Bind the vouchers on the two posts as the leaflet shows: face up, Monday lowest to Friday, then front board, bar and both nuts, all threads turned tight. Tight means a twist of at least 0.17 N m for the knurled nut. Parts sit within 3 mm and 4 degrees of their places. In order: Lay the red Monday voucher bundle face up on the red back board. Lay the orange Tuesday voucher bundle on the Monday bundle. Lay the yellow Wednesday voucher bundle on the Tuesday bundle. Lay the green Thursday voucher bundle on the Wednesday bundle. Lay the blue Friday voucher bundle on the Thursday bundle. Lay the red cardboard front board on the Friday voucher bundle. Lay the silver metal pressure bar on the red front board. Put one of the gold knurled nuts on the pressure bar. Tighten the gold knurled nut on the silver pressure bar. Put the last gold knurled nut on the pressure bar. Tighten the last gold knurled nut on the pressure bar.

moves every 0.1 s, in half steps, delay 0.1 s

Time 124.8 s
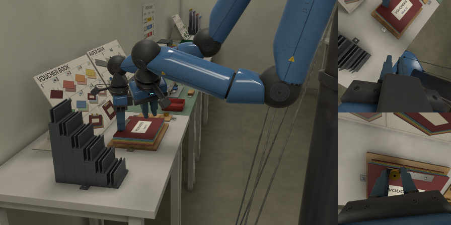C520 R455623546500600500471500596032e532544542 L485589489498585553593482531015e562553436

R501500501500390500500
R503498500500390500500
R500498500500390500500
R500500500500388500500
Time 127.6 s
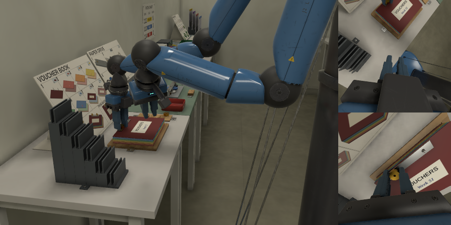C520 R455623546500600500571500570024e532544542 L485589489498585553593482531015e562553436

R501500499501606501500
R500500500499606501500
R500500500499606501500
R500500500500608500500
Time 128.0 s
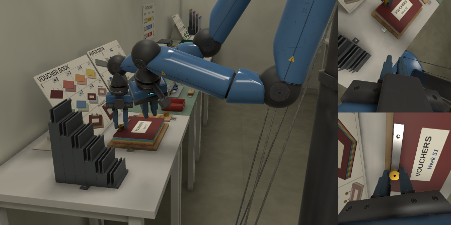C520 R455623546500600500600500499024e532544542 L485589489498585553593482531015e562553436

R500500500500608500500
R500500500500608500500
R500500500500606500500
R500500500500606500500
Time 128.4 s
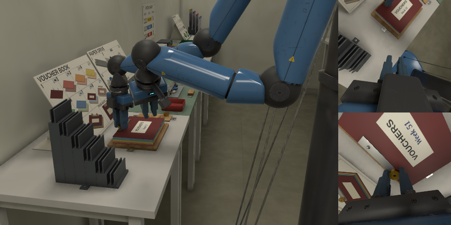C520 R455623546500600500568500427023e532544542 L485589489498585553593482531015e562553436

R500500500500606500500
R500500500501606501500
R500500500501606501490
R500500500499608501500
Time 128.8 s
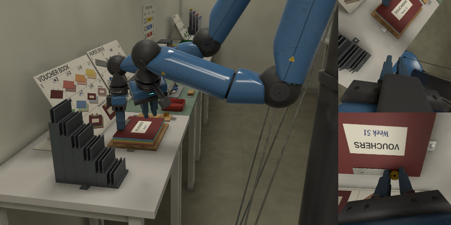C520 R455623546500600500496500400023e532544542 L485589489498585553593482531015e562553436

R500500500499608501500
R500500500500608500500
R500500500500608500500
R500500500500608500500
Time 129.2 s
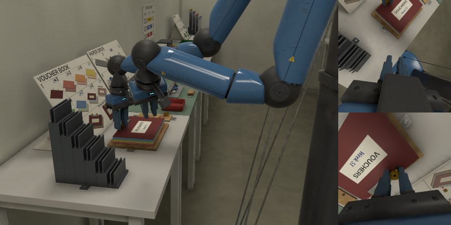C520 R455623546500600500425500434023e532544542 L485589489498585553593482531015e562553436

R500500500500608500500
R500500500500608500500
R500500500500608500500
R500500500500608500500
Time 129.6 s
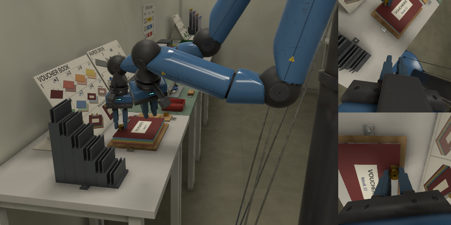C520 R455623546500600500400500508023e532544542 L485589489498585553593482531015e562553436

R500500500501606501500
R500500500501592501500
R500500500500576500500
R501500501500560500490
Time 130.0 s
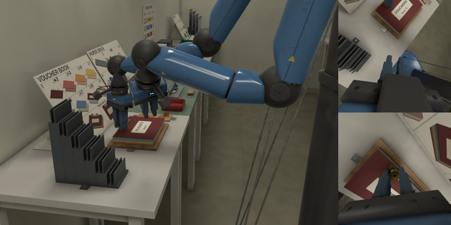C520 R455623546500600501433500574024e532544542 L485589489498585553593482531015e562553436

R501500501500546500490
R500500500500528500500
hold
hold
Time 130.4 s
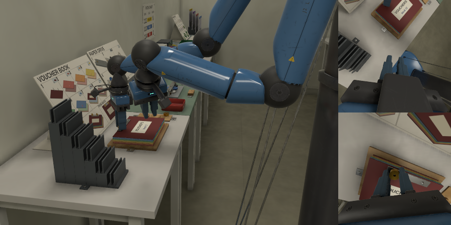C520 R455623546500600500462500592024e532544542 L485589489498585553593482531015e562553436

hold
hold
R500500500500500500510
R500500500500500500508
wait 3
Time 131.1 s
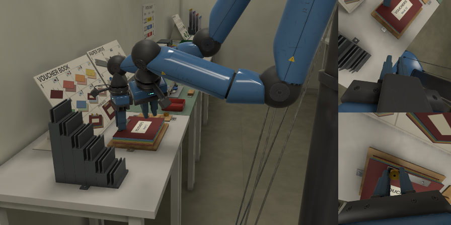C520 R455623546500600500463500593032e532544542 L485589489498585553593482531015e562553436

hold
R500494500
R501484501
R507476510500496500500
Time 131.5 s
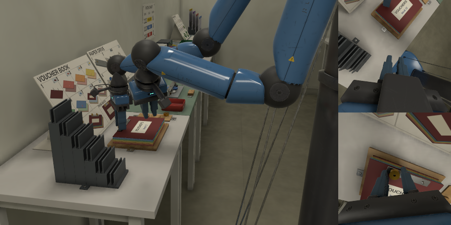C520 R455623546500600500463500593032e532544542 L485589489498585553593482531015e562553436

R514466523500488500500
R525466540500480500506
R537474559499472499500
R547486571499466499500
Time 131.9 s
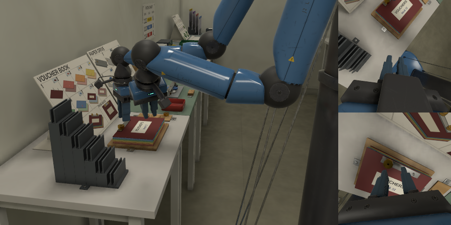C520 R459616553500600500452500588032e537546543 L485589488498585553593482531015e562553436

R550494577500462500500
R553504577500462500500
R555510577500462500500
R558514577500460500500
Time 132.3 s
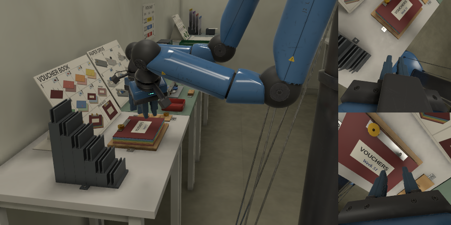C520 R470615569500600499430501571038e546549547 L485589489498585553593482531015e562553436

R558516577500460500500
R558518574501462499500
R561518575503462500500
R558516574501462501500
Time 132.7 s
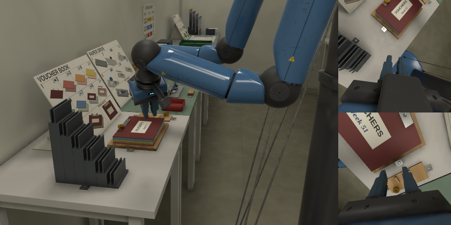C520 R483619586500600499412501547038e553551550 L485589489498585553593482531015e562553436

R557512573500462500500
R550514563501468499500
R537520547503476500500
R524524530503484500500
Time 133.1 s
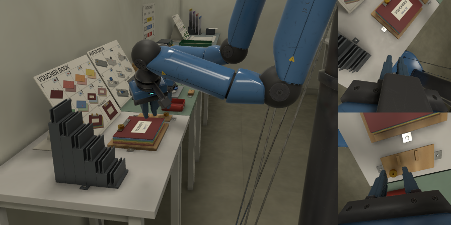C520 R495622601500600499403500523038e557552553 L486589489498585553593482531015e562553436

R511520514500492500500
R501512504
R500506500
hold
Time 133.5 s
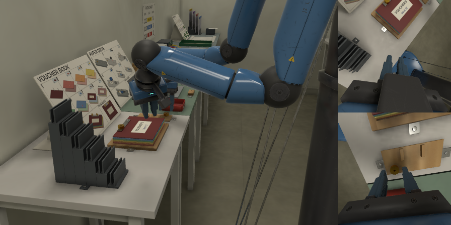C520 R497626604499600499402500518038e557552554 L485589489498585553593482531015e562553436

hold
hold
R500504500
R500510500501500499500
R500518500
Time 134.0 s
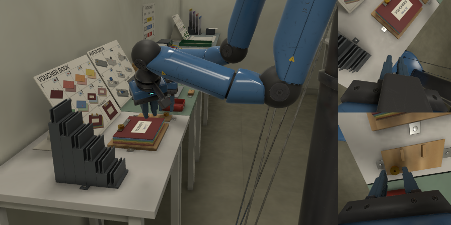C520 R497627604500600500402500518038e557552554 L485589489498585553593482531015e562553436

R500522500
R501520501
R501514501
hold
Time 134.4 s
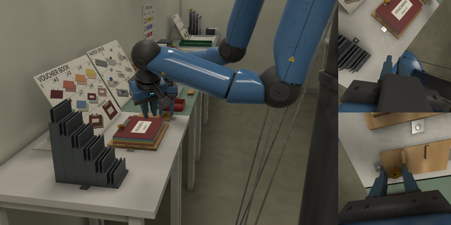C520 R497632604500600500402500518038e556551555 L485589489498585553593482531015e562553436

hold
R499498499500500500462
hold
R500500500
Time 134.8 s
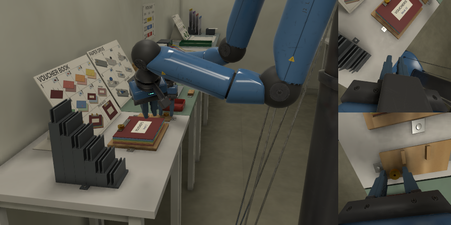C520 R497632604500600500402500518038e556551555 L485589489498585553593482531015e562553436

hold
hold
hold
R500498500
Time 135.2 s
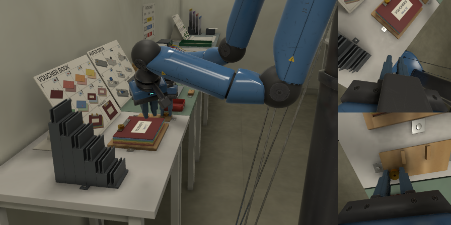C520 R497632604500600500402500518024e556551555 L485589489498585553593482531015e562553436

R499490499
R496482496500496500500
R487474490500490500500
R476468481500484500500
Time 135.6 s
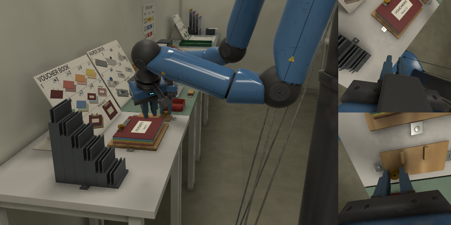C520 R496630603500600500401500516024e556551555 L485589489498585553593482531015e562553436

R465470470500476500500
R455476463500468500500
R450478460500464500500
R450480457499464499500
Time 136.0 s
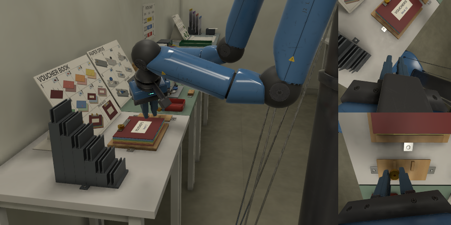C520 R488624597500600501400500496024e554551553 L485589489498585553593482531015e562553436

R451484455497464500500
R450484457499462501500
R451484455500462500500
R451486455500464500500
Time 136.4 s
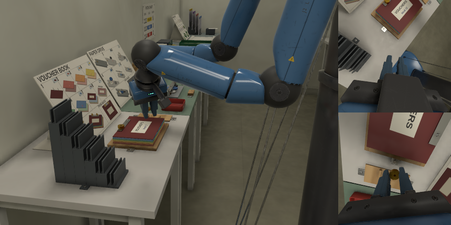C520 R477620587500600500405500468024e549550553 L485589489498585553593482531015e562553436

R451488455499464501500
R453492454499464501500
R453494454500464500500
R454496455500466500500
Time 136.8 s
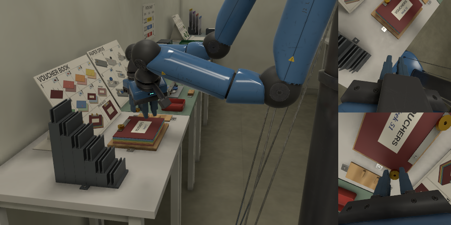C520 R466618577500600500418500443024e542547551 L485589489498585553593482531015e562553436

R461500460500470500500
R467502466500476500500
R476504476499486501500
R487504487499494501500
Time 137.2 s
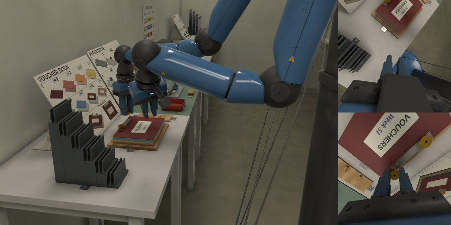C520 R458618569500600501432501427024e534544550 L485589489498585553593482531015e562553436

R494502494
R499500499
hold
hold
R503500497
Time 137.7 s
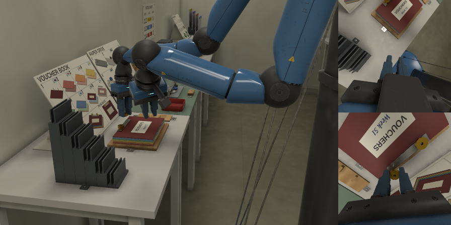C520 R457619568500600500433500426024e533543549 L485589489498585553593482531015e562553436

R507502496
R510506493
R511508492
R507510493
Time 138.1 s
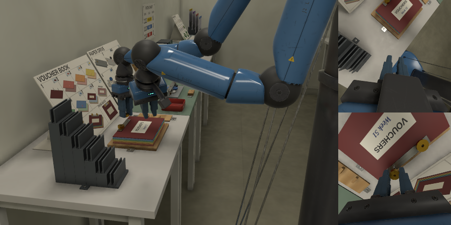C520 R458620567500600500432500426024e534544549 L485589489498585553593482531015e562553436

R504510496
R501508499
R501506499
R500502500
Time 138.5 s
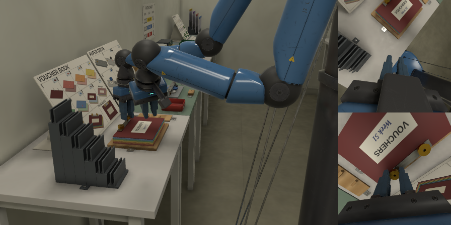C520 R459622566500600500432500426024e535545549 L485589489498585553593482531015e562553436

hold
hold
R500500500500542500500
R500500500500586500500
R500500500500602500500
